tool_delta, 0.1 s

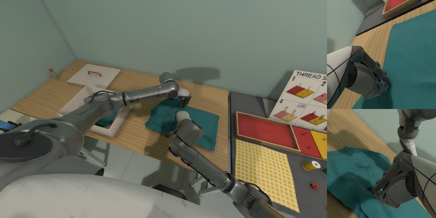R 81 597 356, 0 98 18, -3 -18 98, 0, tips 18 46 133, 26 56 136, 6 53 134, -11 55 131. L 126 627 518, -1 100 -1, -98 -1 -21, 0, tips 18 -46 133, 26 -56 136, 7 -53 134, -11 -55 132. Base. Head 18 52. Camera 655, 0 79 61, 100 0 0

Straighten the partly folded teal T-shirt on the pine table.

R502501503t500502500i499497499m500500500r500500500 L500500501t500498499i499502499m500500500r500500500 B500500500
